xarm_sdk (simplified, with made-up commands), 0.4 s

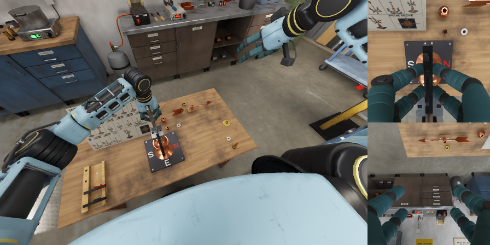R 454 -399 552, 62 0 -79, 0 100 0, 65, tips 19 -41 131, 19 41 131, -19 40 131, -19 -40 131. L 500 4 297, 6 0 -100, -1 -100 0, 6, tips 19 10 130, 19 -12 130, -19 -11 130, -19 11 130. Base. Camera 119 -26 784, 51 -18 -84, -34 -94 0
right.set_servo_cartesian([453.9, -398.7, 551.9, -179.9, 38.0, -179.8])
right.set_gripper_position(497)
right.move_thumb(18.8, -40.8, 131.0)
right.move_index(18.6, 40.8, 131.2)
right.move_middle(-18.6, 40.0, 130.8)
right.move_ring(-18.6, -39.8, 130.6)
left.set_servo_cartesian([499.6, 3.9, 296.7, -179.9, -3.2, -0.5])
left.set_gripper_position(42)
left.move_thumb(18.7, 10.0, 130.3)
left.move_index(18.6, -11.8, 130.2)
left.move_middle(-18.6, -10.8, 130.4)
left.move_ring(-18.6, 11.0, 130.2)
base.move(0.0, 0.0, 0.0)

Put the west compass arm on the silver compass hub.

right.set_servo_cartesian([454.1, -399.0, 551.8, -179.8, 38.0, -179.8])
right.set_gripper_position(493)
right.move_thumb(18.8, -41.0, 130.9)
right.move_index(18.6, 40.8, 130.4)
right.move_ring(-18.6, -39.7, 130.7)
left.set_servo_cartesian([500.3, 4.0, 285.1, -180.0, -2.8, -0.4])
left.set_gripper_position(0)
left.move_thumb(18.6, -7.9, 121.4)
left.move_index(18.6, 17.4, 112.1)
left.move_middle(-18.6, 18.4, 112.0)
left.move_ring(-18.6, -16.3, 113.5)
